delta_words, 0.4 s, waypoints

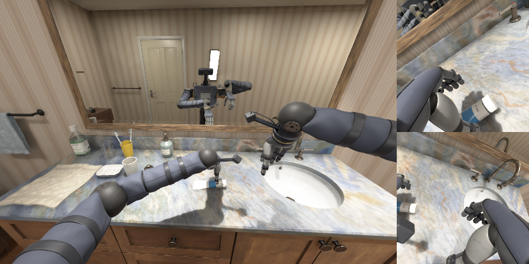R 236 303 386, -16 98 -9, 45 15 88, 80, tips 15 -1 124, 21 94 125, 4 95 126, -13 95 121, -27 95 107. L 92 447 503, 16 98 11, -14 13 -98, 80, tips 15 1 124, 21 -94 125, 4 -94 125, -12 -95 122, -28 -94 108. Camera 1432, 0 41 91, 100 0 0

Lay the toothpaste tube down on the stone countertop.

R right 0 tipaway 0t500500500i500500500m500500500r500500501l500501500 L left 36 up 62 near 5 tipaway 0t500500500i500500500m500500500r500500500l500498500
